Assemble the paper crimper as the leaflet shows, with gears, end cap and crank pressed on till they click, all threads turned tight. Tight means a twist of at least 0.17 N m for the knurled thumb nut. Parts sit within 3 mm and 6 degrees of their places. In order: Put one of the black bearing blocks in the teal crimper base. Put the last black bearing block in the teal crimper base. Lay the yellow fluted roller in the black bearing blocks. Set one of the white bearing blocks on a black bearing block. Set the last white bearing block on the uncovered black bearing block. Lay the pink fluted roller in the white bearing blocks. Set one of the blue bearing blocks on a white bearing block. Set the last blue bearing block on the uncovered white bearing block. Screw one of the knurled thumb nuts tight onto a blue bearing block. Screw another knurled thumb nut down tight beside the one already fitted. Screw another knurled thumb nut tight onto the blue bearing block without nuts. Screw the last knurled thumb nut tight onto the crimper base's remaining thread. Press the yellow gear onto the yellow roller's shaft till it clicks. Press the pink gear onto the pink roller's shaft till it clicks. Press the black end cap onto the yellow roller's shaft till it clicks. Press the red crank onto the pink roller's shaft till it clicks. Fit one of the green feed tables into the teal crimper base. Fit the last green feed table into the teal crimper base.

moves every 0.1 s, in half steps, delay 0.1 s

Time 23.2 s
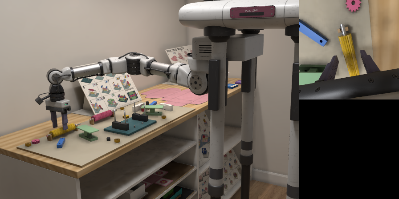C514 R396622621499600500418499557056e482557646

R500520500500500500460
R500508500500502500460
hold
R500500500500500500500
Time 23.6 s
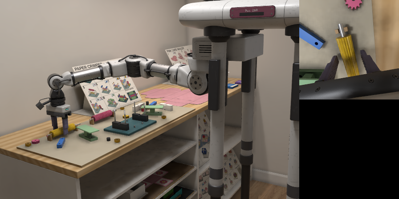C514 R396626621499600500418499558049e482558646

R500500500500498500460
R500500500500500500472
hold
hold
hold
